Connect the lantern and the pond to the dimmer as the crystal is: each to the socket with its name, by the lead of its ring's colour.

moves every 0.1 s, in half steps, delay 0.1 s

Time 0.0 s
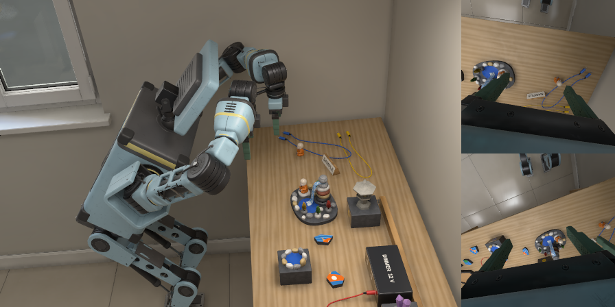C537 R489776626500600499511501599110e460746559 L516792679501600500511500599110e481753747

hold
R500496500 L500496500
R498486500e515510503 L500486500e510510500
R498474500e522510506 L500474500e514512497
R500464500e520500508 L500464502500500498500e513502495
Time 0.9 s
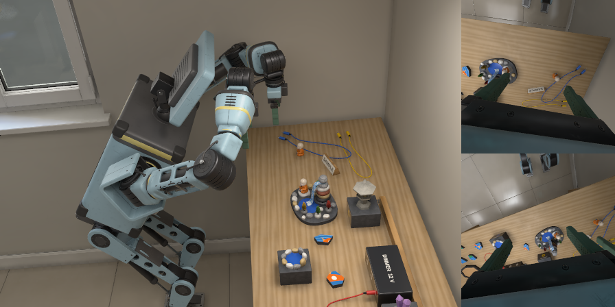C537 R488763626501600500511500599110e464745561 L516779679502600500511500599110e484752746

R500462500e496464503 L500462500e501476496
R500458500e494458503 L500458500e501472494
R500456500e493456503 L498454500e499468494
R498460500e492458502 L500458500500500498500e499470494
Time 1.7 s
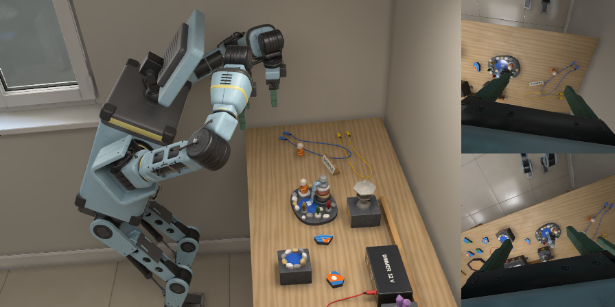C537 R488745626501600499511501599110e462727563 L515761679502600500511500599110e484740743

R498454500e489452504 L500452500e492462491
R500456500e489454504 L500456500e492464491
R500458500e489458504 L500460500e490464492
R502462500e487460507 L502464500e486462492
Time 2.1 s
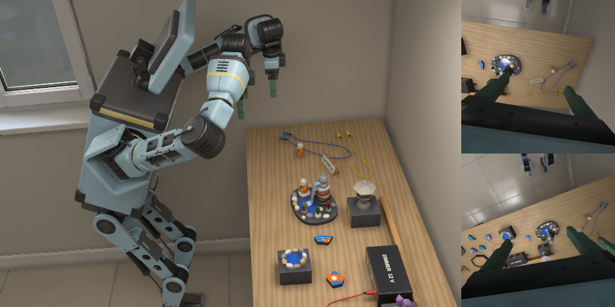C537 R488735626502600499511501599110e460717564 L515751679502600500511500599110e483732741

R504474499500500502500e486464503 L502474500e486468492
R504486499500500502500e488474502 L502486500500500502500e487476494
R506502499 L504504499
R504506499500500502500 L504508499500500502500
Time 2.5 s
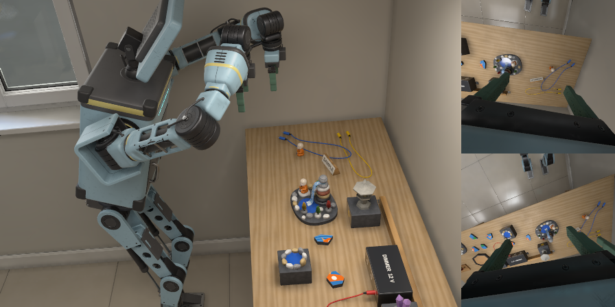C537 R488730626500600499511501599110e457710565 L515746679501600500511500599110e480725740

hold
hold
hold
hold
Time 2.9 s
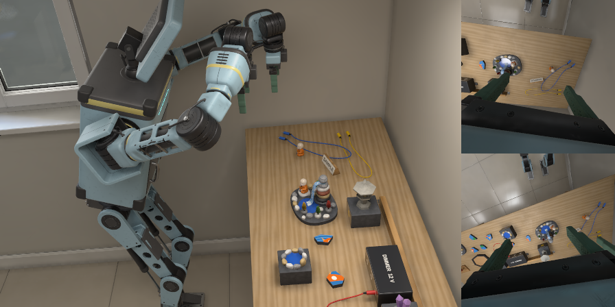C537 R489731626500600500511501599110e457710565 L516747679501600500511500599110e480726739

L500498500
R499500504502502502500
R496502511507502503500
R493504518511502506500e500500498
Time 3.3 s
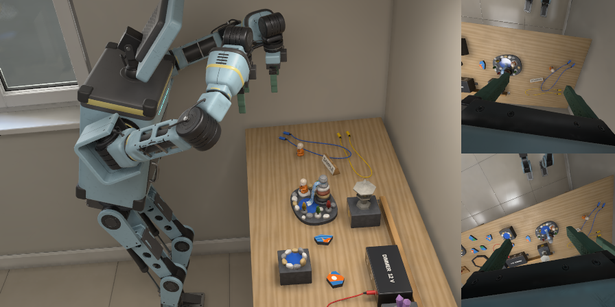C537 R488731626499600501512499599110e457710565 L516747679501600500511500599110e480726739

R488506523516504507500e497496494
R487506529518506509500e497500493
R484504534523506512500e498504492
R479502541525508515500e498506490
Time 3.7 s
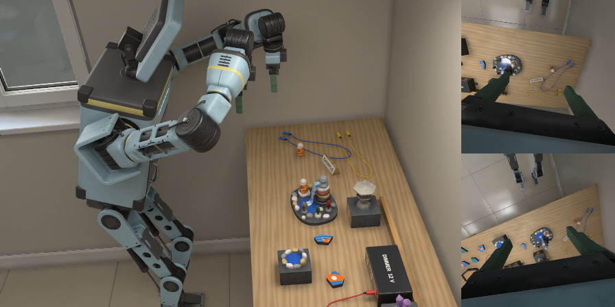C537 R486733632493599513515489598110e457711563 L516747679501600500511500599110e480726739

R476502545528510519500e500508492
R475496550531512523500e498508488
R473488552536516526500e498506488
R472484554537520532500e497512484
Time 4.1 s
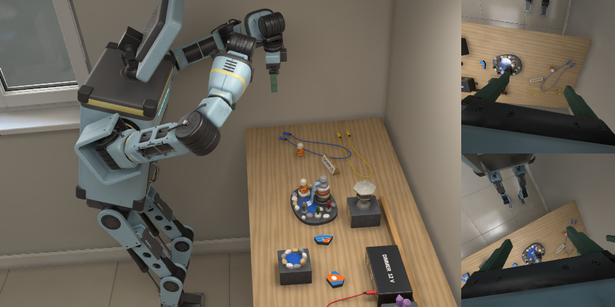C537 R481733642481592535526471592110e457712561 L516747679501600500511500599110e480726740

R472474556539522535500e497512484
R479466557540526539500e497514482
R484458554539530545500e497514482
R490448551541532551500e497514482
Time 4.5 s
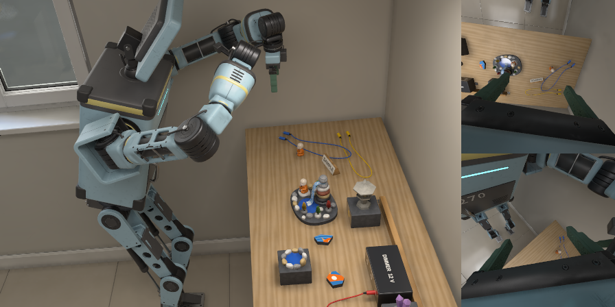C537 R476727654468571563551457574110e456715558 L516747679501600500511500599110e480725740

R501436547541534555500e494514481
R514436538540536559500e497516482
R528430531539540564500e492512479
R547434521538542572500e494518479
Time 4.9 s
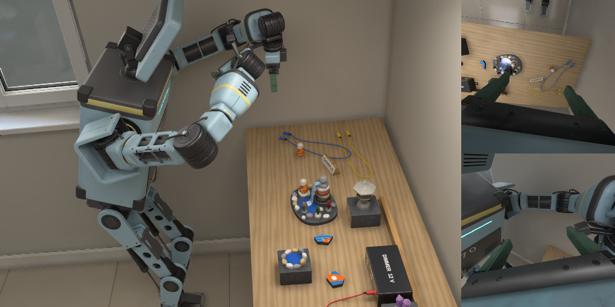C537 R477713663466534588584469545110e455717554 L516747679501600500511500599110e480725740

R563438510537542574500e494518481
R581450496534544579500e494522479
R593460486532544581500e492518479
R605480473531544586500e492516481
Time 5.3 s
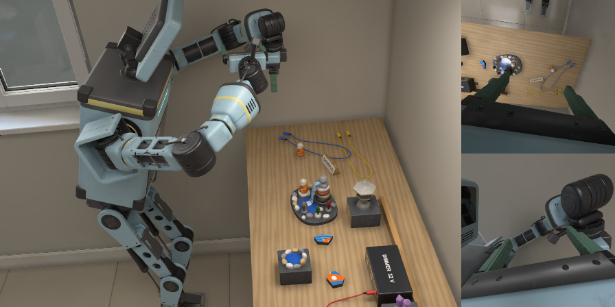C537 R492701665489495599598515512110e454721550 L516747679501600500511500599110e480725740

R613500464529546588500e490516480
R617524453525546589500e490520478
R613546443523546589500e490518480
R606570437523546589500e488516478
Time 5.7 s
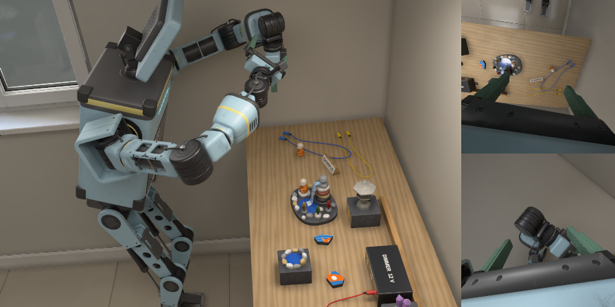C537 R516703657531482593569572491110e452724546 L516747679501600500511500599110e480725740

R593588431522544590500e488512482
R578612428518542590500e488516482
R559624427517542588500e488516482
R539632427514542585500e489514484
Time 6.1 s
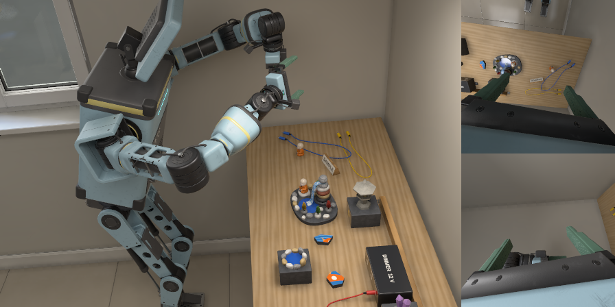C537 R534724642565503576505600492110e449728542 L516747679501600500511500599110e480725740

R519636429510540584500e489514484
R497634433507538580500e489510486
R478632439507536576500
R465622444504534573500
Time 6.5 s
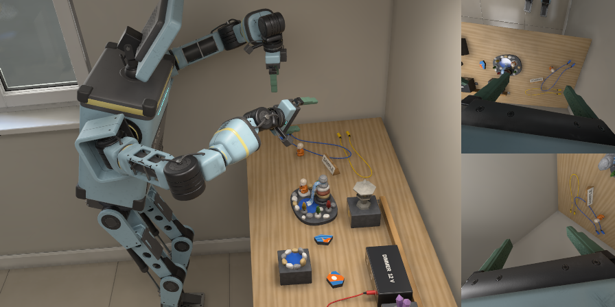C537 R537753627572541557447584507110e447731538 L516747679501600500511500599110e480725740

R451616446501530569500
R440604453500528565500
R435590458499526559500
R434578464496522554500
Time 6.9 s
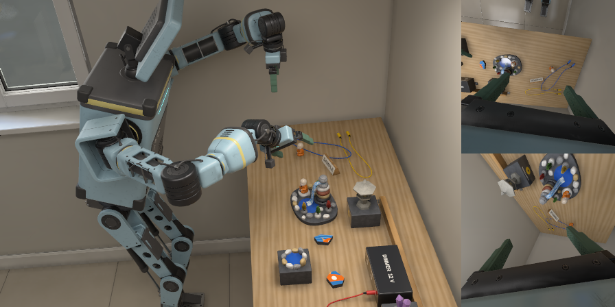C537 R525777616554572543416549524110e444733535 L516747679501600500511500599110e480725740

R435566470497518549500
R438552473496516544500
R440544477495514540500
R448534482496510533500
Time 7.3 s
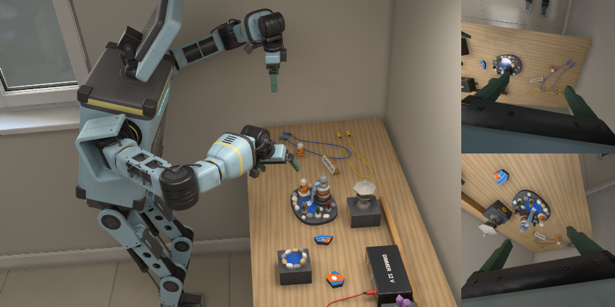C537 R512790609531588535409518536110e443735533 L516747679501600500511500599110e480725740

R457526486497508527500
R467518488498508521500
R476512492499506515500
R487506494500502508500
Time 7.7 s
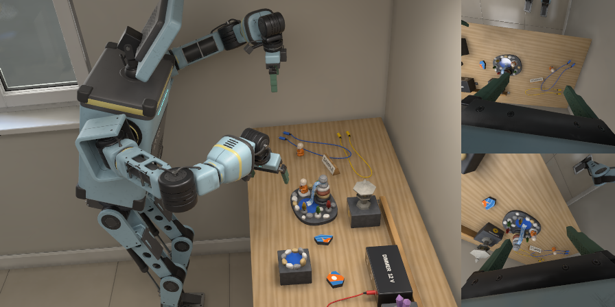C537 R503795606516593532409502542110e442736532 L516747679501600500511500599110e480725740

R495502497
hold
hold
R502502508500498500496 L500500498500494498495
R501504518500496500487 L499500496501488496484e496488503
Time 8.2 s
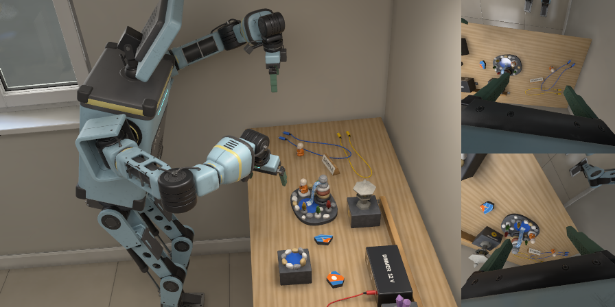C537 R502796606514594531409500542110e441736532 L516747679501600500511500599110e480725740

R502506530500494500500 L500500492502480491500e493478505
R502508542500492500487e527494525 L500500488504472489488e490466502
R502512555500490500500 L500502488504468489500e489460498
R504512562500488500486 L500500488504466487488e485452497
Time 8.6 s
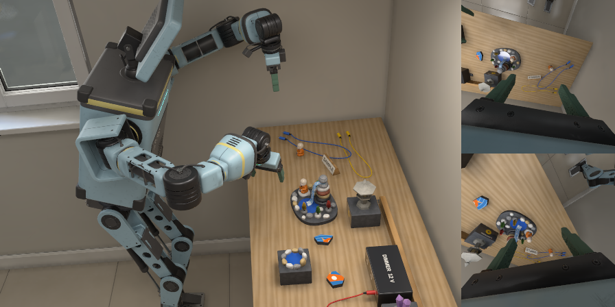C537 R502797612513594532408500538084e445736536 L516747678506600502497498600082e479721740

R503516567500486500500 L499500486504464487500e482448493
R503516569500486500486 L499500486506464487489e484454489
R504518571500486500500 L500500488506464487500e489466484
R505514568500486498486 L500498488504466487487
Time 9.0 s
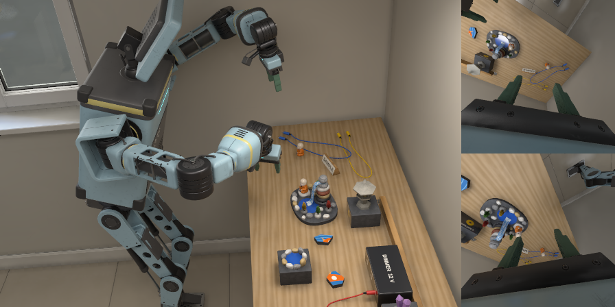C537 R503800626509594533404499529056e454737545 L516747675515599509470496595058e475711738

R505512568500486498500 L498498488504466487500
R503516567500486500491 L498502488506466487490
R503514556500488500500 L500500488506468487500e493474475
R503510546500492500496 L498500490504470487495e487466474
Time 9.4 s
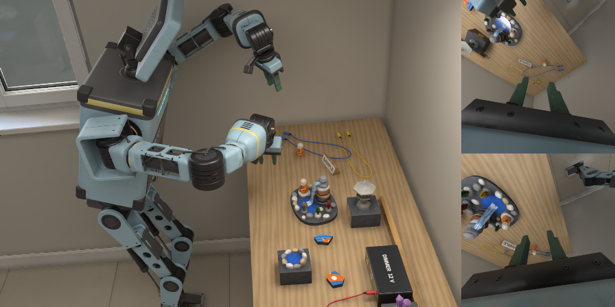C537 R503803641506594533402500519034e461739557 L516747673521596517446497584035e474707734

R501506535500494500500 L498498492502476489500e490476482
R501504524 L499498494503484493500e495488485
R502502512500498500500 L500500498502492498500
hold
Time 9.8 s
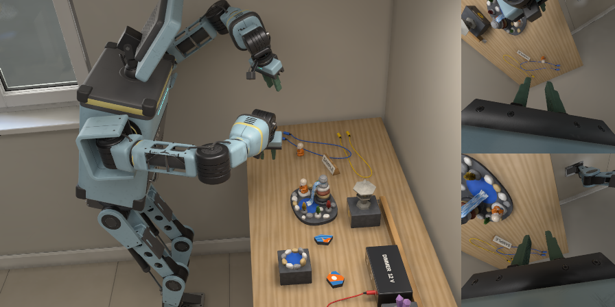C537 R504805648505594533401500514030e464740564 L515746671525594523432500573030e472702730

hold
hold
hold
B502498505
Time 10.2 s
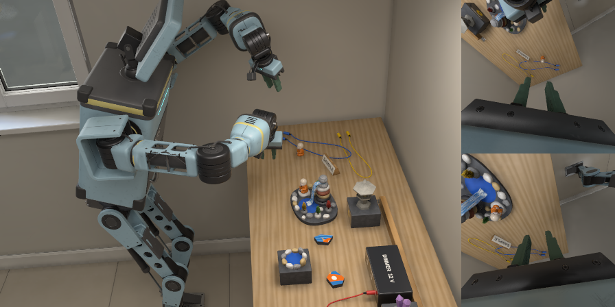C537 R504805649504594533401500513030e464741564 L515747671525594524431500573030e472702729

B505494513
B509490523
B513487533
B516483542
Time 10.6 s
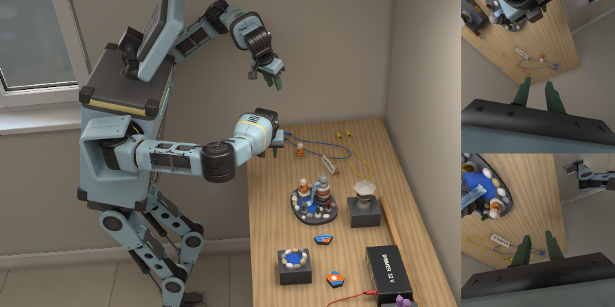C537 R506805651503594533400500510030e469741564 L516746673524594524429500570030e472702730

B519480550
B522477557
B525474564
B528472569
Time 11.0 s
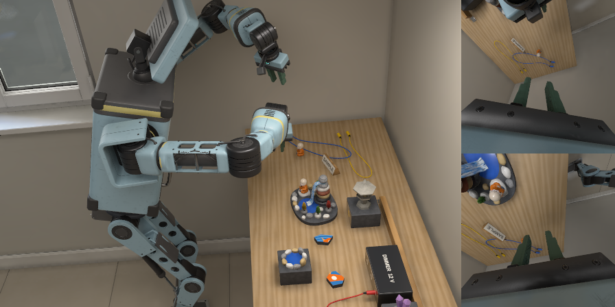C537 R513805659498594534400500495030e489741569 L520746683520594527419500559030e468702733

B530471574
B531470578
B532469581
B533468582
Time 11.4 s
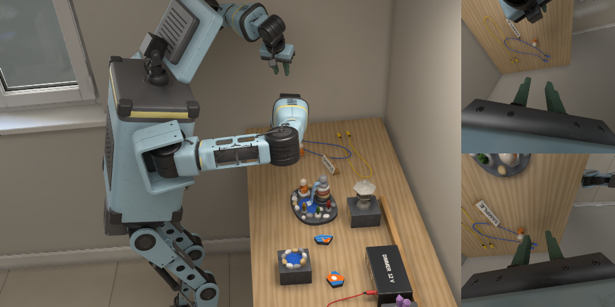C537 R522805674491594532404500474030e518741580 L524747698514594531408500540030e461702736

B533468582
B532468582
B531469579
B530470576
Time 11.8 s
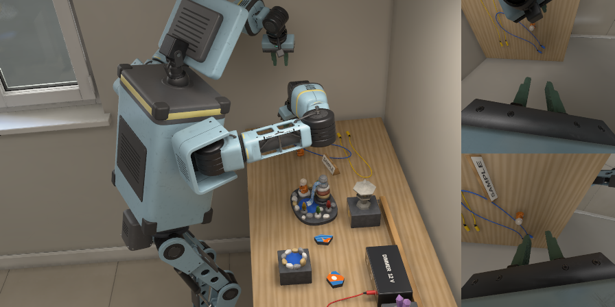C537 R527805692483594529413500451030e546741601 L523747716506594534401500517030e453702737

R498500500502500500500 B529472572
R500500500 B526474566
B523477559
B520479552
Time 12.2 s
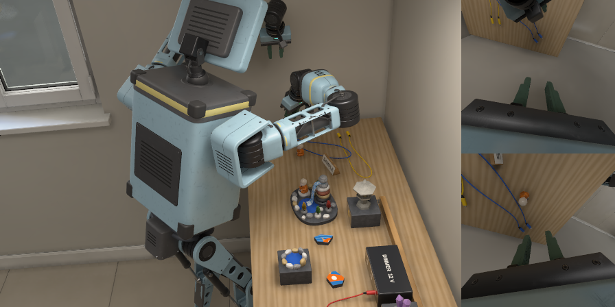C537 R528805709477594525426500433030e567741623 L519747732498594534400500495030e446702737

B517482544
B514486535
B510489526
B506493517
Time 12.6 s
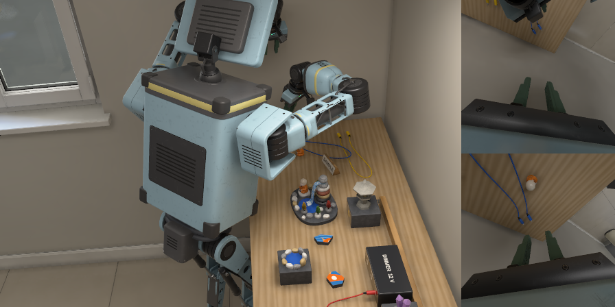C537 R527805719474594522435500424030e577741640 L515747741494594533402500481030e442702736

B502497508
L498498498
hold
hold
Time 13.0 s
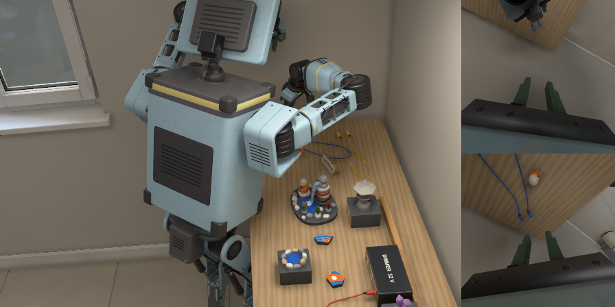C537 R526805722473594521438500422030e579741644 L513747743492594533402500478030e441702736

hold
R509508513500496500500
R518518527500490500500
R525536544500484500500
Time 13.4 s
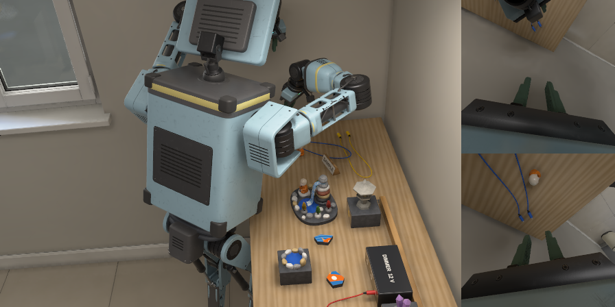C537 R527806722473594521439500421030e578741644 L513747743492594533402500478030e441702736

R531552555500480500500
R526566558500480500500
R517572554500482500500
R502578542500488500500e449548541
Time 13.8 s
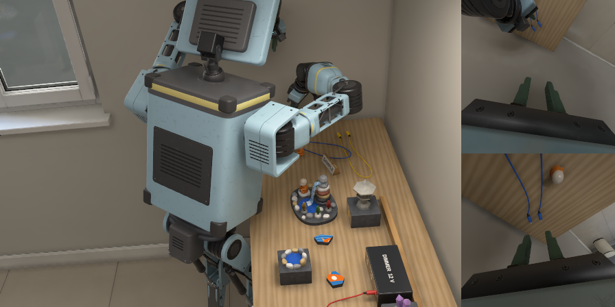C537 R532816733470594517450500414030e572750651 L513747743492594533402500478030e441702736

R492578532502492500500e453542532
R490562520
R492540510
R495522505
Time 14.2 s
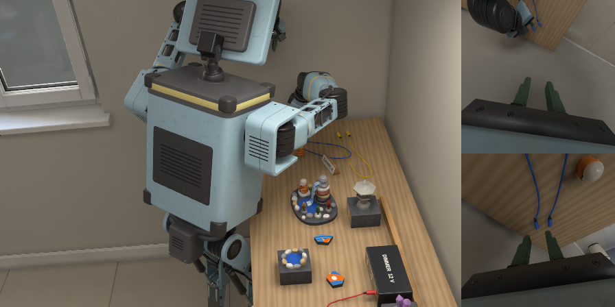C537 R531832740469594515456500410030e562760658 L513747743492594533402500478030e441702736

R496512501
hold
R500500500
hold
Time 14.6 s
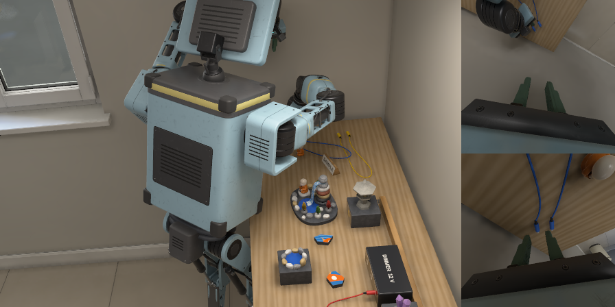C537 R531835741469594515456500410030e561762659 L513747743492594533402500478030e441702736

hold
R498512502500502500500
R497528505500506500500
R493544505500508500500
R491550508500508500500
R491544506
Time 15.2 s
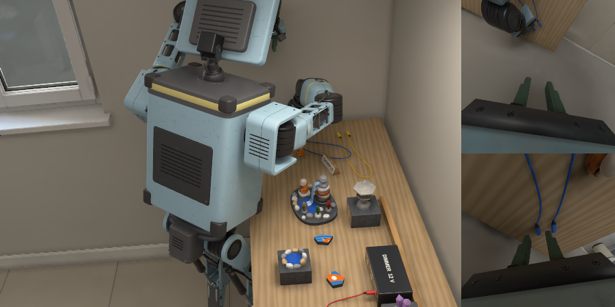C537 R530840741470594516453500412030e558765660 L513747743492594533402500478030e441702736

R493534505500502500500
R494522503
R498516502
R500508500
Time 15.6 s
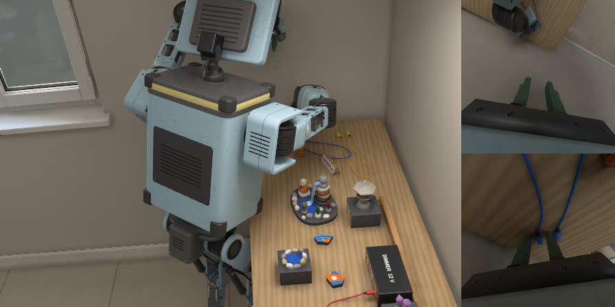C537 R528848742470594517451500413030e554770661 L513747743492594533402500478030e441702736

R500504500
hold
hold
R500504500
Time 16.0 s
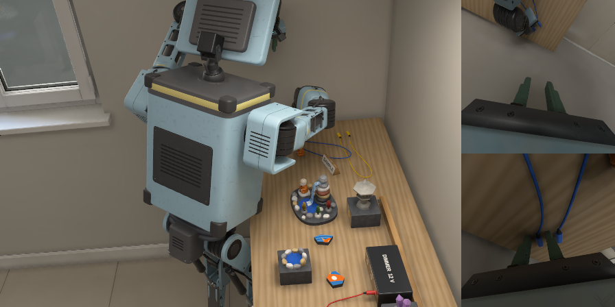C537 R528849743470594517451500413030e553771661 L513747743492594533402500478030e441702736

R500508500
hold
hold
hold
hold
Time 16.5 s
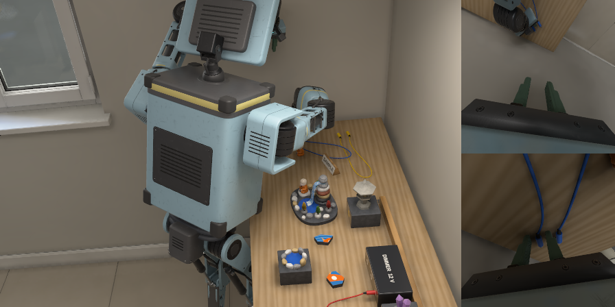C537 R528849743470594517451500413029e553771661 L513747743492594533402500478030e441702736

R494502501
R491498504
hold
R496500503
hold
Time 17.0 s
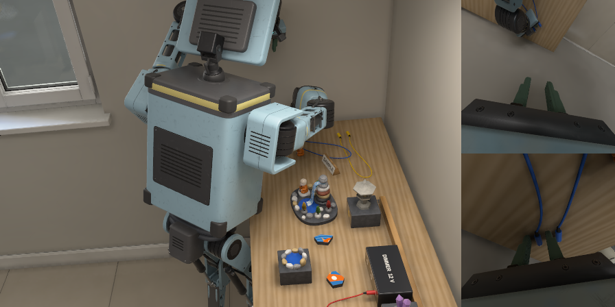C537 R527849743470594517451500413030e552771662 L513747743492594533402500478030e441702736

R500500500500500500470
R500500500
hold
hold
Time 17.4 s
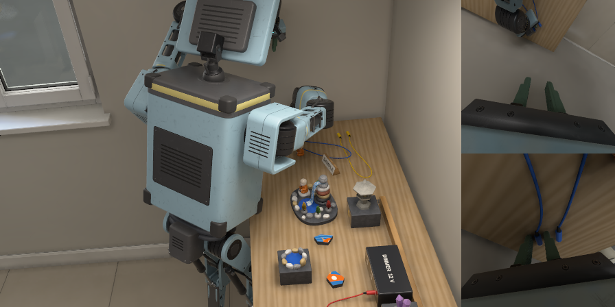C537 R527849743470594517451500413016e552771662 L513746743492594533402500478030e441702736

hold
hold
R502494500
R504482497
R507464497e526472495
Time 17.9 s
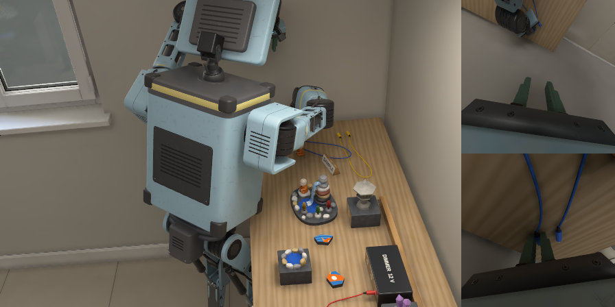C537 R527848743470594517451500413011e552771662 L513747743492594533402500478030e441702736

R513448493e533462492
R518438488500502500500e540458486
R528432484500506500500
R537436481500510500500
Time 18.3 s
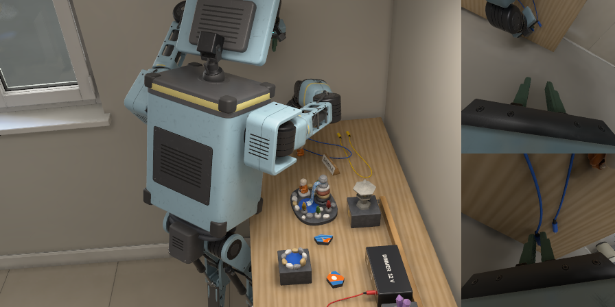C537 R530838742471594517450501413011e559763660 L513746743493594533402500478030e441702736

R548438474498512500500
R557444470498516502500 L504506497500498500500
R565450467500520502500e554464453 L507518495500492500500
R568456464500524500500e551464449 L517536491500484500500
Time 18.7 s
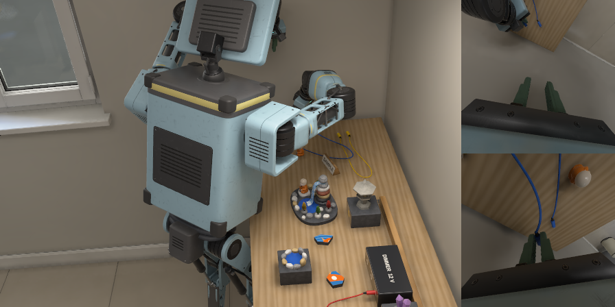C537 R540825737472594520442500418011e570755652 L513747743492594533402500478030e441702736

R570456464500524500500e547466448 L526554487500476500500
R570456464498524500500 L531568482500470500503
R573454465498524500500 L533576479500466500500
R573454465500524500500 L535576479500464500500
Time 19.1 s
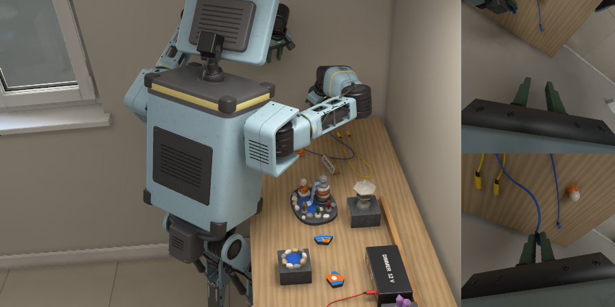C537 R554815729476594524429500430011e580748641 L518758740487594531407500462033e448707735

R570456464500524500500 L535578479500464500500
R570456464500524500500e527470450 L534578477500464500500
R570456464500524500500e523470451 L534576477500466500500
R570454464500524500500e521474451 L535578479500466500500
